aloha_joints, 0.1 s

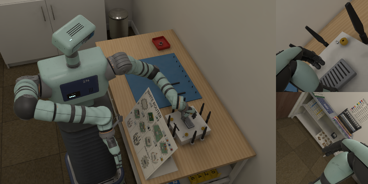R joints 124 32 -101 99 -120 77 -105, 477 41 349, 0 0 -100, 100 0 0, 81, tips 13 -10 103, 18 89 104, 3 90 105. L joints -16 48 16 111 54 -118 128, 275 579 89, 4 -1 -100, 1 -100 1, 53, tips 12 -6 104, 18 -72 106, 3 -72 105. Torso joints 321. Base. Camera 1029 -122 1405, -61 28 -74, 40 92 2
[-0.271, 0.832, 0.271, 1.944, 0.941, -2.055, 2.235, 0.66, 0.012, -0.006, 0.104, 0.018, -0.072, 0.106, 0.003, -0.072, 0.105, 2.161, 0.567, -1.765, 1.728, -2.095, 1.342, -1.837, 1.00, 0.013, -0.010, 0.103, 0.018, 0.089, 0.104, 0.003, 0.090, 0.105, 0.321, 0.000, 0.000, 0.000]

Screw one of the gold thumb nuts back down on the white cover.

[-0.270, 0.832, 0.279, 1.953, 0.954, -2.074, 2.239, 0.64, 0.012, -0.008, 0.104, 0.018, -0.071, 0.106, 0.003, -0.071, 0.105, 2.161, 0.567, -1.765, 1.729, -2.096, 1.342, -1.836, 1.00, 0.013, -0.010, 0.103, 0.018, 0.089, 0.104, 0.003, 0.090, 0.105, 0.321, 0.000, 0.000, 0.000]
